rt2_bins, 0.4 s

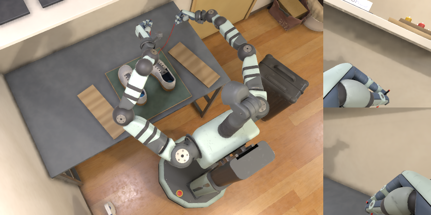R 727 -201 967, 8 78 -62, 95 13 28, 0, tips 11 34 106, 14 41 105, 5 37 57, -9 35 50. L 620 40 1244, 49 -83 -27, -86 -51 -1, 0, tips 11 -35 106, 14 -45 106, 5 -38 54, -8 -36 48. Base. Camera -35 455 2260, 26 -23 -94, -52 -85 6

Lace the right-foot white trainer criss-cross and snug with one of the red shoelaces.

0 105 102 94 83 113 163 255 128 128 128 128 128 128 128 128 128 128 128 128 128 128 128 128 128 128 255 128 128 128 128 128 128 128 128 128 128 128 128 128 128 128
